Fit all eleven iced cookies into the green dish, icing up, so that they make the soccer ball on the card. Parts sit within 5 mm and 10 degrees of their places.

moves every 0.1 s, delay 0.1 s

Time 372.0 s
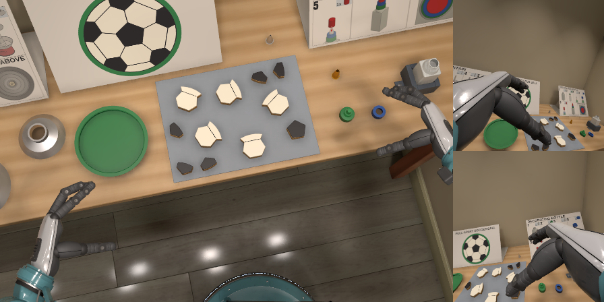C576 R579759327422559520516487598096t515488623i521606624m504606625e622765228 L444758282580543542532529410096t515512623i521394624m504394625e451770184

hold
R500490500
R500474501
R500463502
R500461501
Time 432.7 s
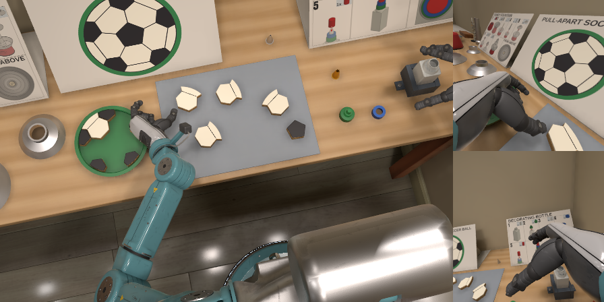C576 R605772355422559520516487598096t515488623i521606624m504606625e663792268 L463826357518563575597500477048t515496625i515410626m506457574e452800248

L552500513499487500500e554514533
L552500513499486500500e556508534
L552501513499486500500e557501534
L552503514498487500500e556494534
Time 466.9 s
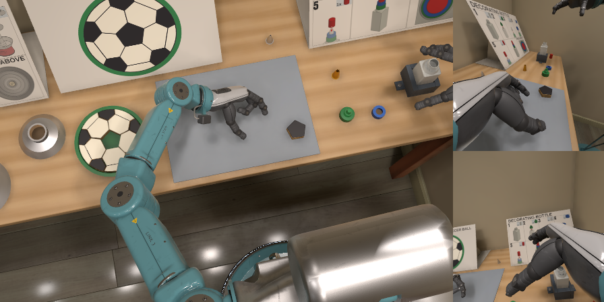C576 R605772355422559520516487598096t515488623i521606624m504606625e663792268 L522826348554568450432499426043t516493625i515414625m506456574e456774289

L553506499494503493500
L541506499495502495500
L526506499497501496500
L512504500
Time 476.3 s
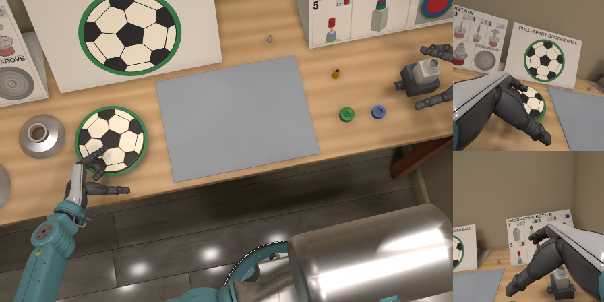C576 R605772355422559520516487598096t515488623i521606624m504606625e663792268 L438815316571558540549500413070t515512623i515399625m506457574e421748217

L508482475e513501464
L509479472e519506457
L507482476e519509464
L506487481e517508472
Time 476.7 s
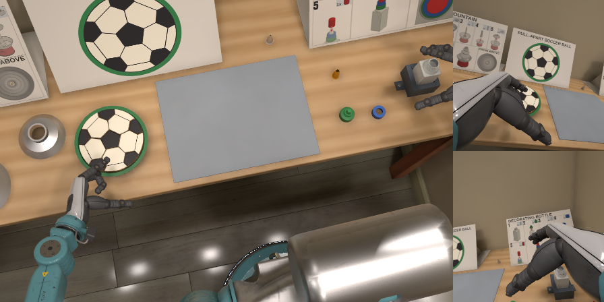C576 R605772355422559520516487598096t515488623i521606624m504606625e663792268 L441807307571558541550500413070t515512623i515399625m506457574e426748203

L503493490
L501497496
L500500499
hold
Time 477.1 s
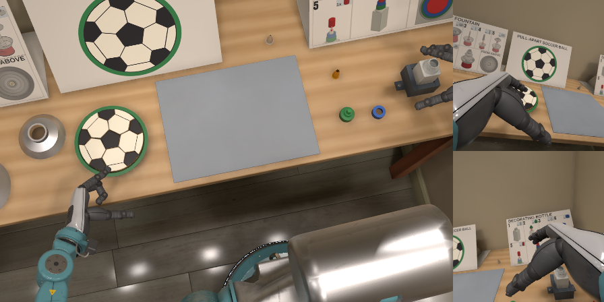C576 R605772355422559520516487598096t515488623i521606624m504606625e663792268 L443804301571558540550500413070t515512623i515399625m506457574e430750195

hold
hold
hold
hold
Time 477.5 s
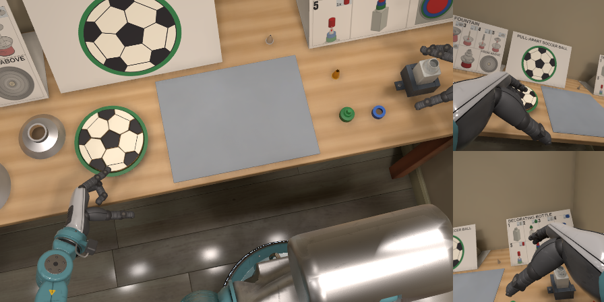C576 R605772355422559520516487598096t515488623i521606624m504606625e663792268 L443804301571558540549500413070t515512623i515399625m506457574e430750195

hold
hold
hold
hold
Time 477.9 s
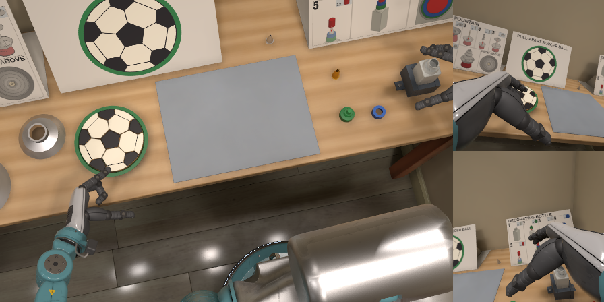C576 R605772355422559520516487598096t515488623i521606624m504606625e663792268 L443804301571558540549500413070t515512623i515399625m506457574e430750195

done
